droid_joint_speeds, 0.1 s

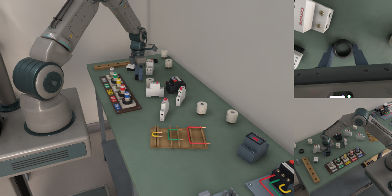R joints -40 48 -1 90 1 41 38, 500 362 816, 0 0 -100, 0 -100 0, 44. Torso joints 501. Base. Camera 136 -729 1378, 30 80 -52, 94 -35 0

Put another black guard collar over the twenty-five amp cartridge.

[0.00, -0.11, 0.00, 0.00, 0.00, 0.10, 0.00, 0.69, 0.001, 0.000, 0.000, 0.00]
